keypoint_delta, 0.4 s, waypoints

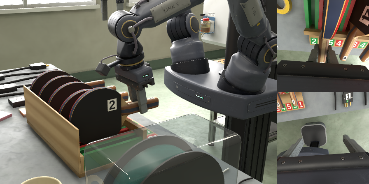R -96 170 1316, 0 100 0, -52 0 86, 110. L 6 345 876, 17 98 12, -57 0 82, 23. Camera 460, 0 33 95, 100 -1 0

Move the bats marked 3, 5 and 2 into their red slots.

R500500500 L501529501512500481487500518
